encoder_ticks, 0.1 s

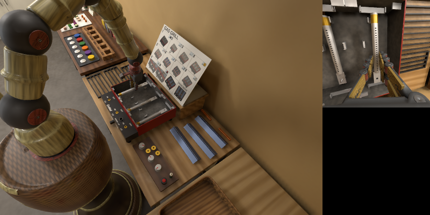R joints -11 33 33 95 46 19 -20, 565 170 108, 6 25 -97, 23 94 26, 17. Torso joints 397. Base. Camera 79 -542 946, 45 43 -78, 69 -72 0
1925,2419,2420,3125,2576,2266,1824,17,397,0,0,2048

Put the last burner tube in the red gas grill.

1925,2423,2438,3111,2598,2259,1801,9,398,0,0,2048
